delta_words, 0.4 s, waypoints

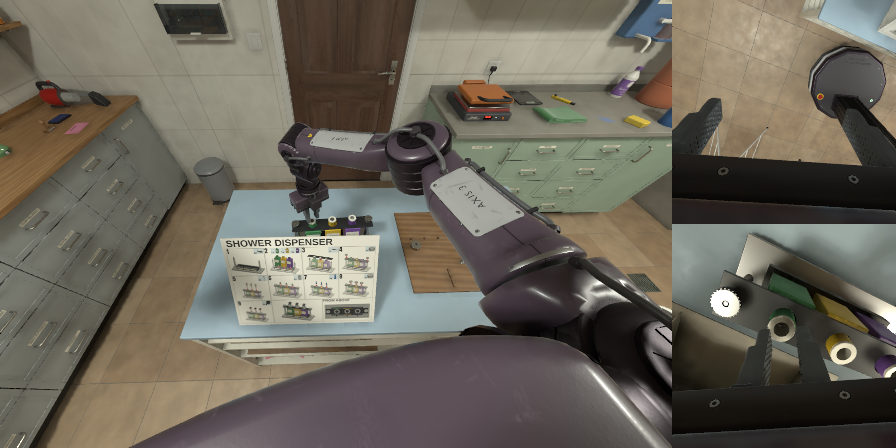R -78 579 482, 0 100 1, 82 -1 57, 22. L -540 296 38, 0 100 0, 95 0 30, 110. Base. Head -17 52. Camera 752, 0 79 61, 100 0 0

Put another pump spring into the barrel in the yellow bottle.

R right 157 up 4 near 25 ccw 1 open 4 L right 2 up 1 B500500500 E501500
